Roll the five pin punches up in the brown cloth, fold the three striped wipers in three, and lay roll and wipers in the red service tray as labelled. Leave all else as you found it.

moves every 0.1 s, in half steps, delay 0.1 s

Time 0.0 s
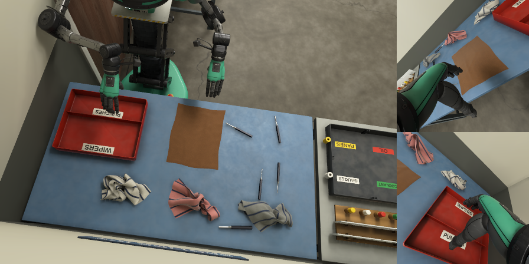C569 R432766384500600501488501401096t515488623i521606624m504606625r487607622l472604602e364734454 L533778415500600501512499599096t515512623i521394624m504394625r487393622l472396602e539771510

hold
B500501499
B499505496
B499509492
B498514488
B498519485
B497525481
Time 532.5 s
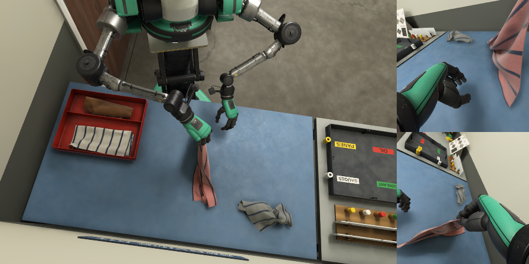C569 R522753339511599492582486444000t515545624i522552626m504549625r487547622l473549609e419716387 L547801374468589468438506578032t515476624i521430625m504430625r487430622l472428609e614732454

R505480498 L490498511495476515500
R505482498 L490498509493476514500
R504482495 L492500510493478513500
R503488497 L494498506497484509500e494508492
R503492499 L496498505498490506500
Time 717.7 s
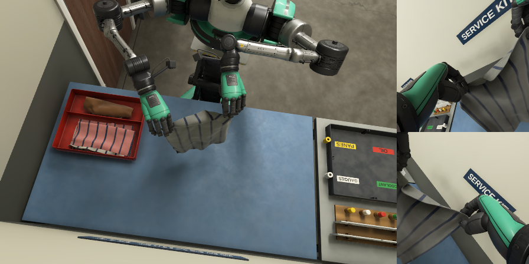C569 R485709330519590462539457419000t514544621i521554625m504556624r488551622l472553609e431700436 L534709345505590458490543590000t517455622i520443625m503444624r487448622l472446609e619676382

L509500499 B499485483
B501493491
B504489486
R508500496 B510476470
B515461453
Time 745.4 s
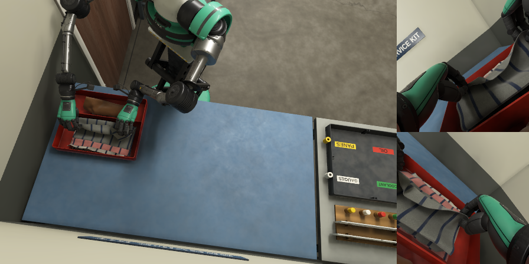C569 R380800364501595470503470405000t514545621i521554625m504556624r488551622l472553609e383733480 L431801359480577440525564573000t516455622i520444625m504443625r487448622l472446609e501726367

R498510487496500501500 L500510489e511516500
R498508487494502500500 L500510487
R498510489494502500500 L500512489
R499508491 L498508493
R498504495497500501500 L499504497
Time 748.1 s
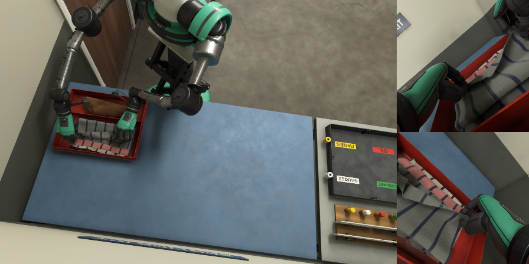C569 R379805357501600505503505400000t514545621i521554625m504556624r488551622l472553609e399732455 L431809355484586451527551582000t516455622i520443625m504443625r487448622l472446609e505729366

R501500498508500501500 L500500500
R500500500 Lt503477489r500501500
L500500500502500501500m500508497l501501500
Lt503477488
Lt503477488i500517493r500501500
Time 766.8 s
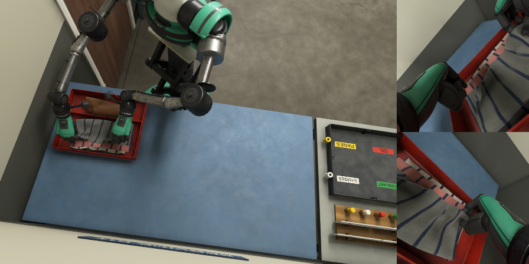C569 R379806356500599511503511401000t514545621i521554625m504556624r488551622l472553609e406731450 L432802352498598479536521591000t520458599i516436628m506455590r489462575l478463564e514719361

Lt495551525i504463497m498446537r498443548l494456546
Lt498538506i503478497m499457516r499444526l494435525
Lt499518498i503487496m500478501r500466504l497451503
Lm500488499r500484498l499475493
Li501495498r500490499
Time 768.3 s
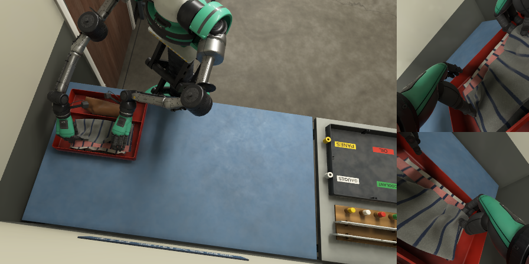C569 R379806356500599511503511401000t514545621i521554625m504556624r488551622l472553609e406731450 L431802352498598480536520591096t515510624i521396625m504396625r488396622l472397603e514719361

L497498501506500500500t500487502i500510501m500504500r500507500l500505503
L497498501504498499500t500495500i500503500m500504500r500502500l500501500
L497498501504498499500t500496499i500502499m500510500r500504500l500503502
L497498501504500499500t500500499i500503499m500507500r500507500l500503502
L497498501506500500500t500497500i500508500m500505500r500510500l500508504
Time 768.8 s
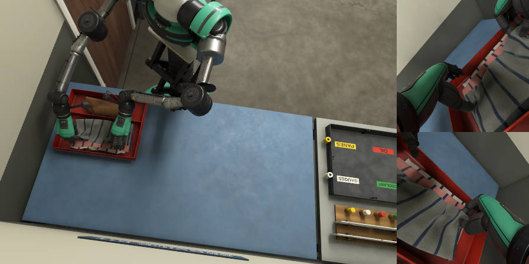C569 R379806356500599511503511401000t514545621i521554625m504556624r488551622l472553609e406731450 L431802353498599484535516592080t515500625i521405626m504405625r488404622l472402606e514719361

L497500501506498502500t500493500i500506500m500506500r499510500l501508503
L497500501504498501500t500489500i500505500m500510500r499504500l501510502
L497500501504498499500t500490500i500506500m500507500r500504500l500505501
L497498501504500499500t500491500m500505500r500505500l500504500
L497500501506500500500t500496500i500506500m500505500l500503500
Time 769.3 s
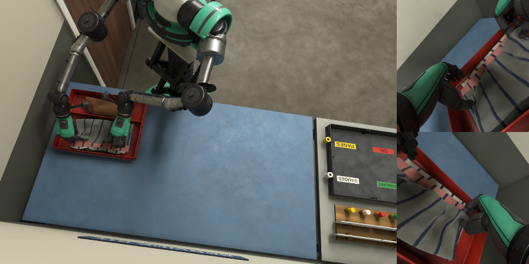C569 R379806356500599511503511401000t514545621i521554625m504556624r488551622l472553609e406731450 L430802353498599488534512593060t515490625i521414626m504416625r487414622l473415610e514719361

L497502501506498500500t500498500i500505500m500505500r500505500l500503500
L497504501504498499500t500497500i500505500m500505500r500505500l500503500
L497504501504498499500i500505500m500505500r500505500l500503500
L497506501504500499500t500496500i500506500m500505500r500506500l500506500
L497508501504500499500t500496500i500506500m500505500r500506500l500503500
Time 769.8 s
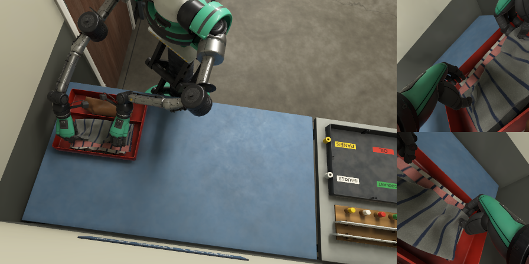C569 R379806356500599511503511401000t514545621i521554625m504556624r488551622l472553609e406731450 L429803354498600493533507594046t515484625i521423626m504423625r487423622l473419610e514720361

L499510502504498499500t500496500i500506500m500505500r500506500l500503500
L499510502504498499500t500495500m500505500l500503500
L497510501t500495500
L498510499502500501500t500493498i500505499m500502499l500504500
L500512500t501489498i500506499m500503499r500501500l500504500
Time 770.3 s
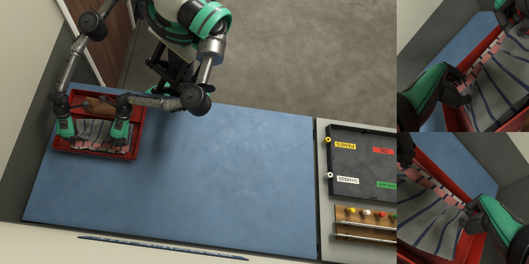C569 R379806356500599511503511401000t514545621i521554625m504556624r488551622l472553609e406731450 L428806354499600497532504595031t515477625i521431626m504431625r487430622l472426610e513721362

L503512499t500499500i500499500m500501500
L502514501i500497501m500500501
L500510500
L500506500
L500502500t500501500
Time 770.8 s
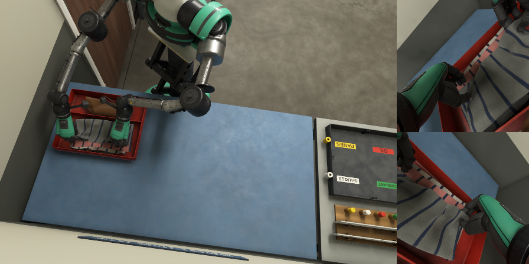C569 R379806356500599511503511401000t514545621i522554625m504556624r488551622l472553609e406731450 L429809354498600497532503595027t515474624i521431626m504432626r487431622l472429610e513723362

hold
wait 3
L499500502
L499502504
L498506506501500498500
L500508506e489498502
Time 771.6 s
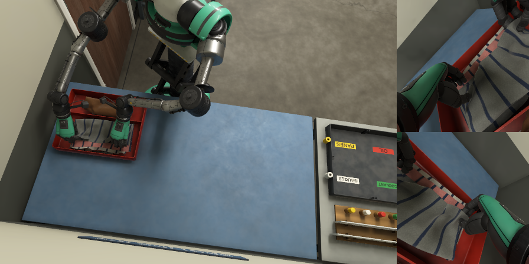C569 R379806356500599511503511401000t514545621i521554625m504556624r488551622l472553609e406731450 L428809354498600497532503595028t515475624i521431626m504432626r487431622l472429610e512723362

L501508504
L499506502
hold
L500502500
hold
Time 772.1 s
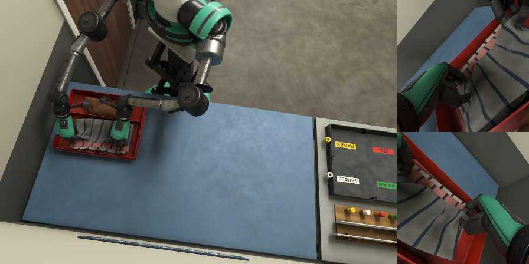C569 R379806356500599511503511401000t514545621i521554625m504556624r488551622l472553609e406731450 L428811355499600497532503595028t515475624i521431626m504432626r487431622l472429610e511723363

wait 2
Lt500498499i500503499m500501499r500505500l500504500
Lt501490498i500508498m500504499r500507500l500507500
Lt502480494i499512497m500506498
Lt503473490i499515495m500508497
L500500500498500499500t502478491i499512496m500507498r500503500l500503500
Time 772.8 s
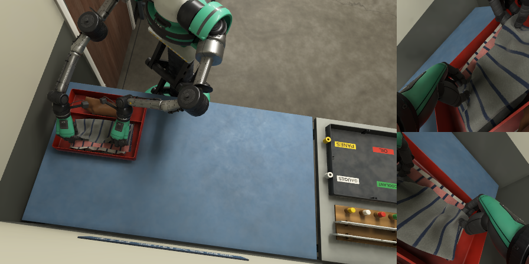C569 R379806356500599511503511401000t514545621i522554625m504556624r488551622l472553609e406731450 L428811355499600497532503595006t516460620i520442623m504437624r487438622l472436610e511723363

Lt498515505i501493502m500501502r500500499l500500499
Lt499506503i501499501m500497502r500503500l500503500
Lt501493498i500507498m500501500r500504500l500503500
Lt502482493i499511497m500504498
Lt499508503i500495502m500499501r500497500l500498500
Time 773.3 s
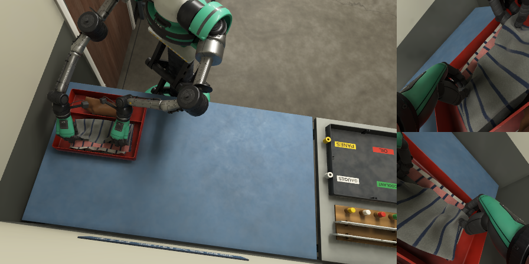C569 R379806356500599511503511401000t514545621i521554625m504556624r488551622l472553609e406731450 L428811355499600496532504595004t516460621i521442624m504439624r487441622l472439609e511723363

Lt499506502i500497501m500498501r500499500l501500500
Lt500500501i500501500m500499501r500502500l500502500
Lt500505502i500499501m500499501r500498500l500498500
Lt500506502
hold
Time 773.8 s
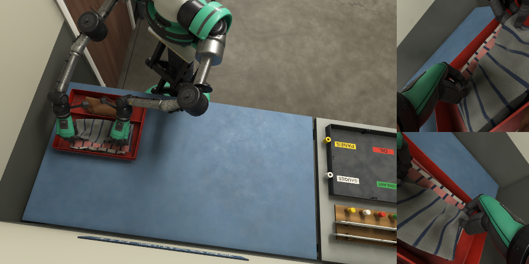C569 R379806356500599511503511401000t514545621i521554625m504556624r488551622l472553609e406731450 L428811355499600496532504595006t515461623i520441625m504440625r487442622l472440609e511723363

hold
L500498500t500495500i500505500m500504500r500505500l500505500
L500496500497500501500t500494500i500506500m500505500r500506500l500506500
L502492501495500502500t500494500i500506500m500505500r500506500l500506500
L502492501495500502500t500495500i500507500m500505500r500506500l501506500
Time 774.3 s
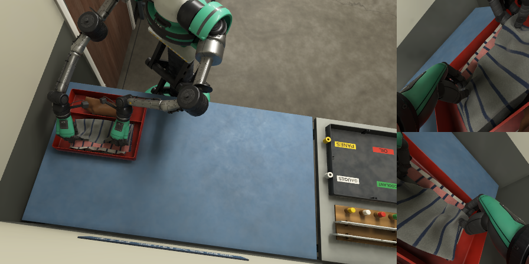C569 R379806356500599511503511401000t514545621i521554625m504556624r488551622l472553609e406731450 L428811355499600496532504595006t515464625i521443626m504442626r487442622l472441610e511723363

L503492499493500502500t500495500i500507499m500505500r500506500l501506500
L503492499492500504500t500494499i500507498m500506499r500506499l500506500
L503490499492500504500t500492499i500507498m500506500r500506499l500505500
L504490499492500504500t500497499i500503499m500505500
L506492500490500503500t501486495i499510497m500503498
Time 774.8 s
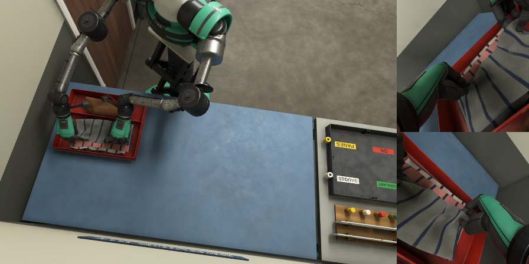C569 R379806356500599511503511401000t514545621i521554625m504556624r488551622l472553609e406731450 L429809355497599490532511594000t515461626i521447626m504450626r487451621l472450610e512723362

L507494498490500503500t502472489i498516494m501506496
Lt504463483i498520491m501508495
L503496499496500501500
hold
hold
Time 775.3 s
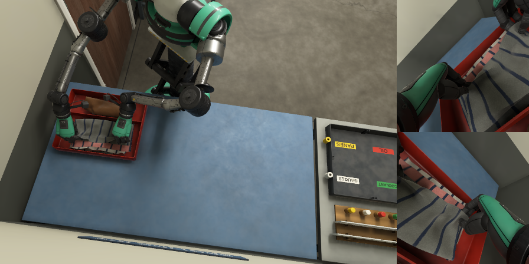C569 R379806356500599511503511401000t514545621i521554625m504556624r488551622l472553609e406731450 L430808354495599484531517593000t515458625i520447626m505455623r487453621l472451610e512723362

Lm500503498
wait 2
L502500501500498500500
L504500499497496501500
L505500498495492502500
L507498498493490502500
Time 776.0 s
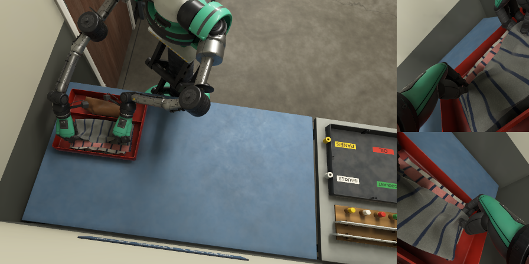C569 R379806356500599511503511401000t514545621i521554625m504556624r488551622l472553609e406731450 L431807354494598481529519594000t515458625i521447627m504456623r487453621l472451610e512724362

L509498499493490502500
L509500499492488504500
L510500497490488503500
L510500497490488503500
L509500499491488501500
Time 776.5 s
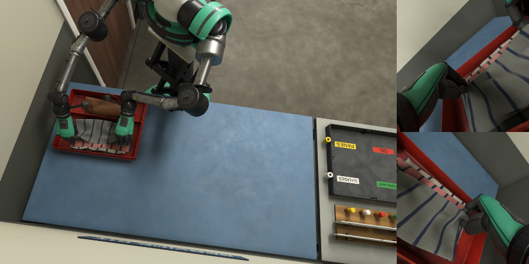C569 R379806356500599511503511401000t514545621i522554625m504556624r488551622l472553609e406731450 L432807353494597474520526594000t515457625i521446627m504455623r487453621l472451610e511725363

L507502498491488501500e485504505
L506502500491488501500
L507502498491488501500
L507502498491488501500
L507502498491488501500
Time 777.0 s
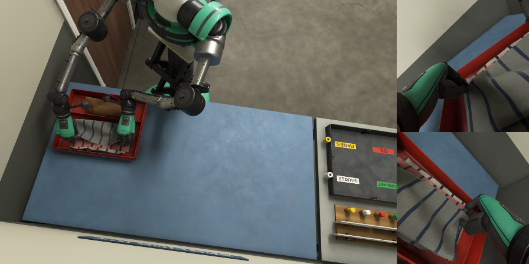C569 R379806356500599511503511401000t514545621i522554625m504556624r488551622l472553609e406731450 L434808352496594466509534594000t515457625i521446627m504455623r487453621l472451610e508727364

hold
L504502499498494499500i498523490
L502500501498496499500
hold
hold
